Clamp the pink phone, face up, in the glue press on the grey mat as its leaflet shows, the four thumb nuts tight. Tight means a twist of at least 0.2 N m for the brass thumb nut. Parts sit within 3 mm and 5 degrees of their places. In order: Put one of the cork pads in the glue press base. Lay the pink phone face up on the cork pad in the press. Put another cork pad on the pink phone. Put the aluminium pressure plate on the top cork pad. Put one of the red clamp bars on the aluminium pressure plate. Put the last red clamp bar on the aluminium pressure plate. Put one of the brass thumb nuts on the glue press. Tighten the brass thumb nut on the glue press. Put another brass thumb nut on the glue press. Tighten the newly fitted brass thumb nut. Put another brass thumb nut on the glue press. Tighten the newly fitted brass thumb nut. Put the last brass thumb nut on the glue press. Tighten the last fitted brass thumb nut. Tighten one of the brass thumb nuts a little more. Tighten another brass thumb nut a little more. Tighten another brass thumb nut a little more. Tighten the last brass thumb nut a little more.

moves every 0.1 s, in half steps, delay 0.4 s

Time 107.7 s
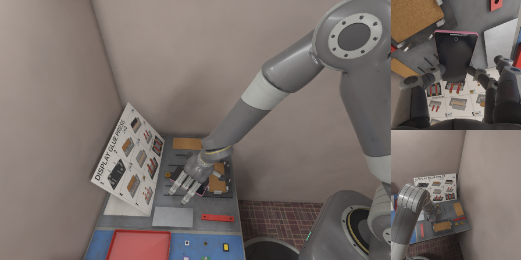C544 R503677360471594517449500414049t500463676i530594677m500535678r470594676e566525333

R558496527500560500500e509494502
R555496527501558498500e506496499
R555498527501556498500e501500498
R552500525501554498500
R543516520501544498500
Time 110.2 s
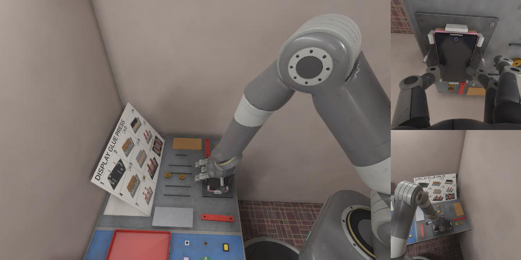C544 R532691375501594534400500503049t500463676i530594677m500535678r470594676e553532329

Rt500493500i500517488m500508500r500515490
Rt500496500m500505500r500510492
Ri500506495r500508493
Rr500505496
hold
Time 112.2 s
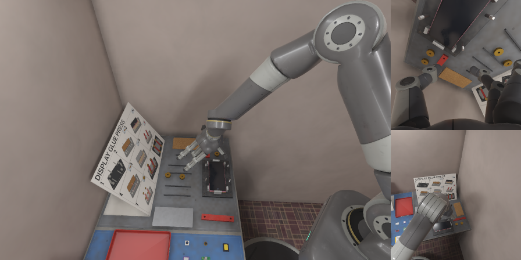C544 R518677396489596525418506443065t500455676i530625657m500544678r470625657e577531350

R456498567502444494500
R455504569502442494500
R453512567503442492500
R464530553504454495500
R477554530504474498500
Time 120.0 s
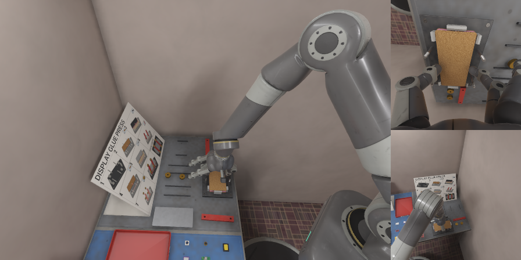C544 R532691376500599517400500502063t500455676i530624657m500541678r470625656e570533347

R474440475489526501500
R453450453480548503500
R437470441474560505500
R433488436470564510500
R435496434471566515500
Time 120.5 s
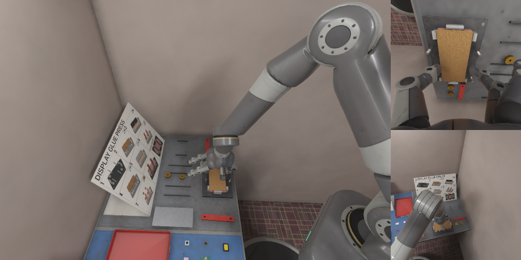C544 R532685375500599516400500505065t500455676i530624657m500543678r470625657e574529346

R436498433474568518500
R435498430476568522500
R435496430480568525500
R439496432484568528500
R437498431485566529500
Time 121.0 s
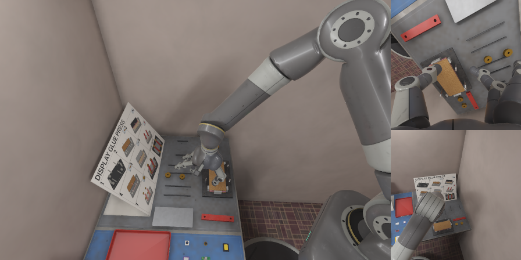C544 R516677359496600494417500556065t500454676i530624657m500543678r470625657e577530348

R439502432489562527500
R445508437495558526500
R459530451498544522500
R475554470499528514500
R489558489498514509500
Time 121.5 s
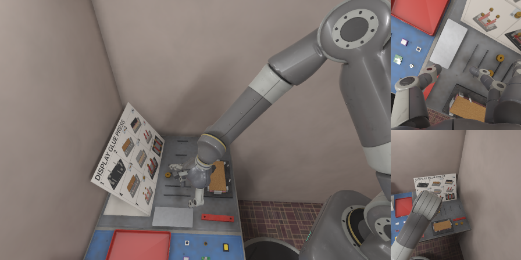C544 R497676340467594489468500595065t500454676i530624657m500543678r470625657e574528344

R497542498
R501522498
R501508498502500501500
R501502498
hold
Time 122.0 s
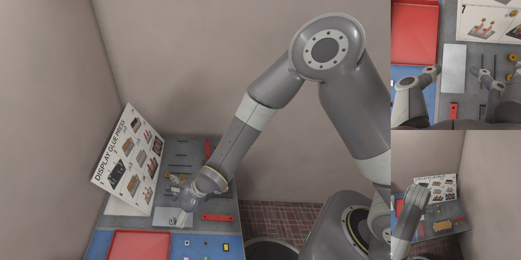C544 R487685330451587500502501600065t500454676i530624657m500543678r470625657e558534338

hold
R500512500
R501524498e480518497
R501528498502502501500e478520499
R500522497
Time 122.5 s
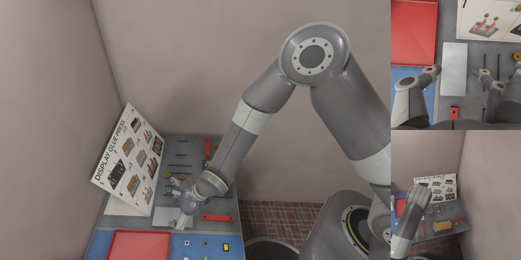C544 R487688329450587501502500600065t500454676i530624657m500543678r470625657e557536339

R500518500500500500500
R499512502
hold
hold
Rt500503500m500497500
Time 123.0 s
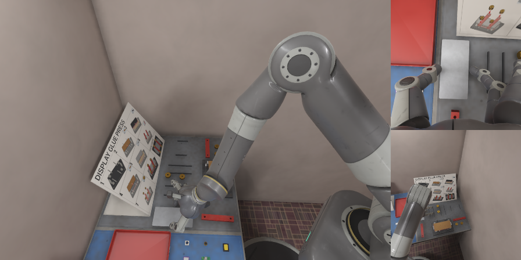C544 R487694329450587502503500600065t500454676i530624657m500543678r470625657e553540339

R502500501t500512500m500488500
hold
Rt500501500m500498500
Rt500505499i500498502m500493498r500498501
Rt500509498i500495505m500486496r500495505
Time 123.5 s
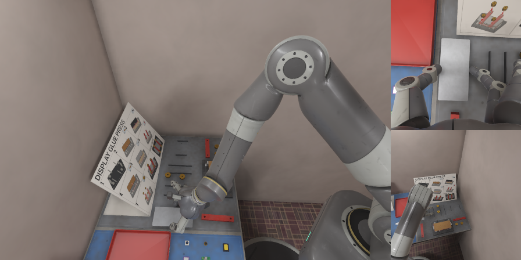C544 R487695329450587502503500600063t500455676i530624657m500542678r470625657e552542340

Rt500514497i500493506m500479495r500493506
Ri500492506r500492506
Ri500492506r500492506
Ri500492506r500492506
Ri500492505r500492505
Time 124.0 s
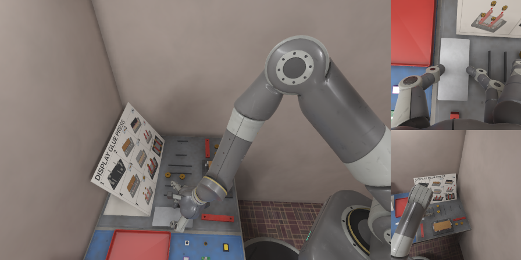C544 R487695329450587502503500600049t500462676i530622659m500535678r470622660e552542340

Ri500492505r500492505
Ri500492505r500492505
R500498500i500492505r500492505
R500480500i500492505r500492504
R502454501500502500500
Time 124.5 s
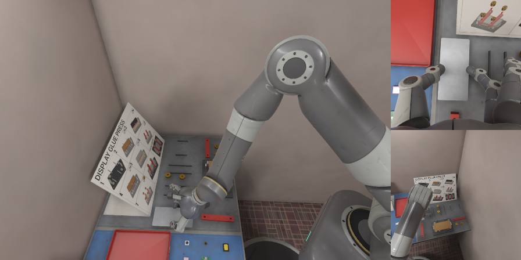C544 R487695329450587502503500600049t500462676i530609669m500535678r470609669e552542340

R513430510500512500500
R527418521500524500500i500499500r500496502
R543440539500540500500
R556474551500554500500
R560494556500558500500i500498501
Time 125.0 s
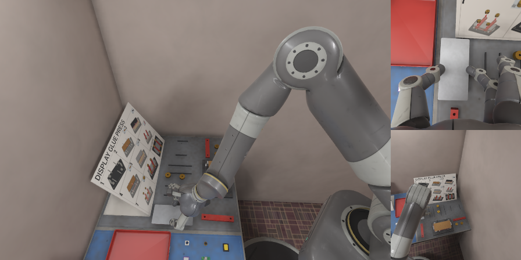C544 R488688330450587503505500600049t500462676i530599675m500535678r470598675e555538338

R560496559501560498500
R560496559501560498500
R562496558501560498500
R562496560503562500500
R560496559503562500500
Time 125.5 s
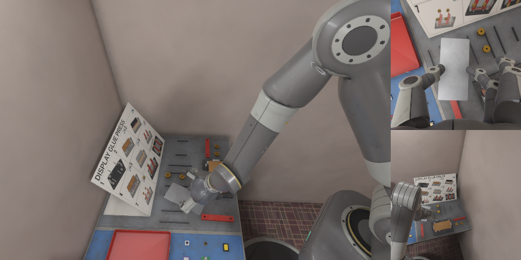C544 R502678342456587523548500588049t500462676i530597675m500535678r470595677e562524327

R562496558501560498500
R560496559501560498500
R559498558501558498500
R554502554501556498500
R543520543501544498500e464526495
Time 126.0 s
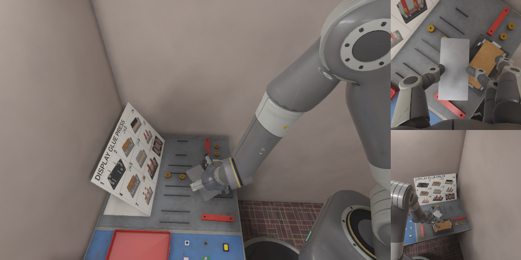C544 R519677359476587544588501548049t500462676i530596676m500535679r470594677e560522320

R530538530501530498500
R518542516501516498500
R505534506
R502518501
hold
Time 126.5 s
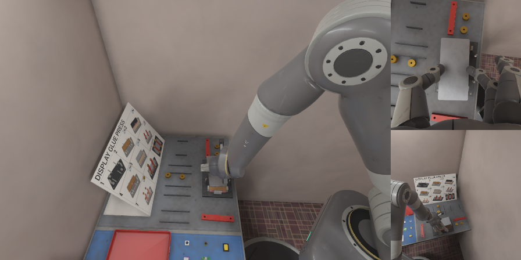C544 R533679373499587549600500501049t500462676i530596676m500535679r470594677e555524316

hold
R500506497498500499500
R500512497
R500514497
R501512498
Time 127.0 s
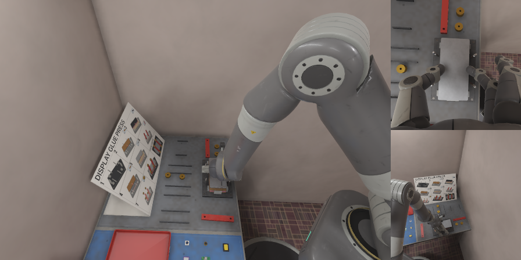C544 R534685374502587550600500497049t500462676i530596676m500535679r470594677e550530319

R501508498
R500506500m500480494
R500504500t500509498i500507496m500486496r500508496
Rt500500499i500520488m500498498r500520488
Rt500494500i500521487m500506499r500521487
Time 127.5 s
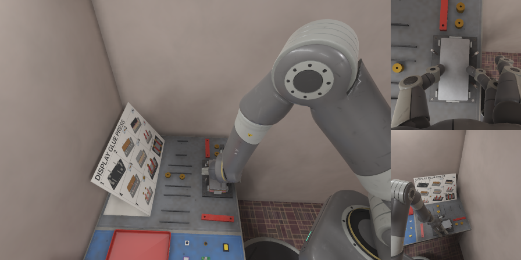C544 R534689374502587549600499497049t500462676i530596676m500535679r470594677e548533320

Rt500493500i500516489m500507500r500516489
Ri500513490m500508501r500513490
Rt500497500m500504500r500509493
Rm500501500
Rr500504497
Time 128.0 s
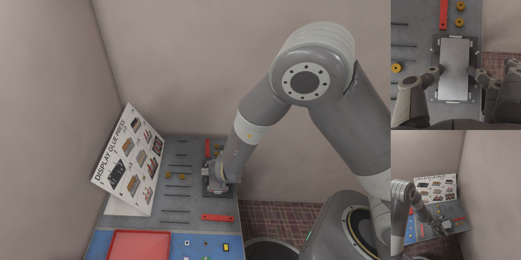C544 R534689374502587549600499497053t500460675i530614665m500536677r470613666e547533321

hold
hold
R500474500
R500448500
R501438498
R502444501
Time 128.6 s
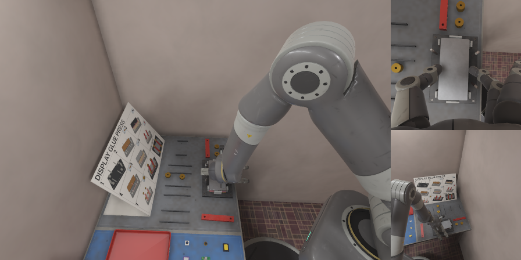C544 R534689374502587549600499497062t500456676i530625657m500542678r470625656e547533321

R499468502
hold
R500500500
hold
hold
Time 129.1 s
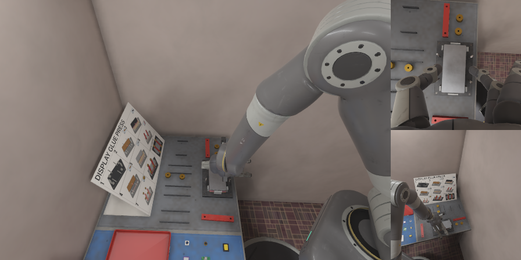C544 R534676374502587549600500497062t500456676i530625657m500542678r470625656e555524315

Rt500493503m500507502
Rt500478505m500523504
Rt500462503m500533503
Rt500459498m500540498
Rt500472497m500529496
